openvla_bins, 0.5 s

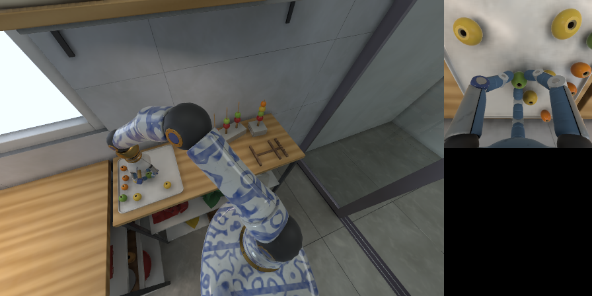R -330 119 735, 0 57 82, -99 -13 9, 25, tips 0 -17 147, 18 11 147, -20 12 146. Base. Camera 698, 0 -58 -81

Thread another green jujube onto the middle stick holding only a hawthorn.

136 107 111 128 129 129 16 128 129 128 127 127 128 130 127 128 128 128 128
